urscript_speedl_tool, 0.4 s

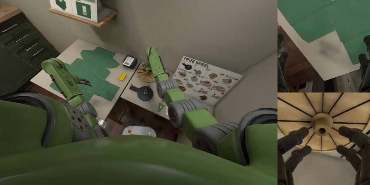R 95 716 596, 0 97 25, -100 0 0, 47, tips 19 -31 147, 18 32 146, -18 31 146, -18 -31 146. L -455 643 339, 0 100 0, 81 0 58, 126, tips 18 74 147, 18 -74 147, -18 -74 147, -18 74 147. Base. Camera 789, 0 90 43, 100 0 0

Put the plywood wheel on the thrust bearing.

speedl(in_tool([-0.026, -0.004, 0.019, 0.00, -0.03, -0.03]), a=5) # right
rq_move(160) # right
set_thumb([0.000, 0.000, 0.000]) # right
set_index([0.000, 0.000, 0.000]) # right
set_middle([0.000, 0.000, 0.000]) # right
set_ring([0.000, 0.000, 0.000]) # right
speedl(in_tool([0.000, 0.000, 0.000, 0.00, 0.00, 0.00]), a=5) # left
rq_move(0) # left
set_thumb([0.000, 0.000, 0.000]) # left
set_index([0.000, 0.000, 0.000]) # left
set_middle([0.000, 0.000, 0.000]) # left
set_ring([0.000, 0.000, 0.000]) # left
set_base([0.000, 0.000, 0.000])
